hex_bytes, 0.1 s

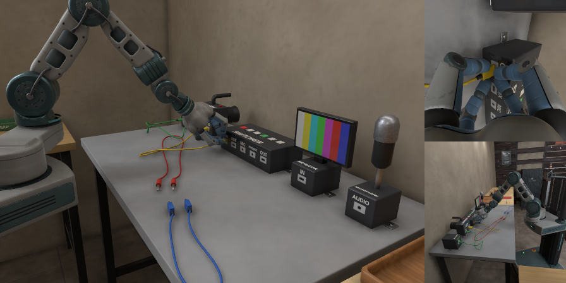R 28 334 1083, 65 67 37, 76 -55 -35, 15, tips 0 -24 156, 10 0 150, 0 10 150, -23 0 156. Base. Camera 391, 0 31 95, 100 0 0

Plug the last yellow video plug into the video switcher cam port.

808803804800800800FFC800800800800800800800800800800800800800800800
